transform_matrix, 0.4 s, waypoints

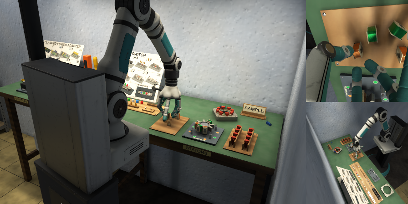R 484 29 67, -14 -6 -99, 66 -75 -5, 28, tips 0 -23 147, 113 -37 129, 13 17 147, -13 18 147, -111 -36 131. Base. Camera -477 -632 644, 72 57 -40, 62 -78 0
matrix: 0.735 0.664 -0.138 0.484 0.663 -0.746 -0.060 0.029 -0.143 -0.047 -0.989 0.067; gripper: 0.028; thumb: 0.000 -0.023 0.147; index: 0.113 -0.037 0.129; middle: 0.013 0.017 0.147; ring: -0.013 0.018 0.147; little: -0.111 -0.036 0.131
base: 0.000 0.000 0.000

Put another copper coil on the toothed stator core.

matrix: 0.729 0.670 -0.141 0.485 0.669 -0.741 -0.062 0.029 -0.146 -0.049 -0.988 0.039; index: 0.112 -0.036 0.130; middle: 0.013 0.018 0.147; little: -0.113 -0.037 0.129
